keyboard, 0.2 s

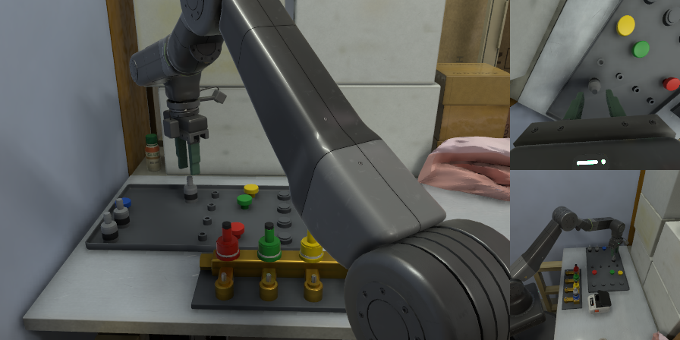R -152 388 940, 1 100 -1, 63 -1 -78, 41. Base. Camera 1228, 0 39 92, 100 1 0

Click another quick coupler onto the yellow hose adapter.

> a1 f5
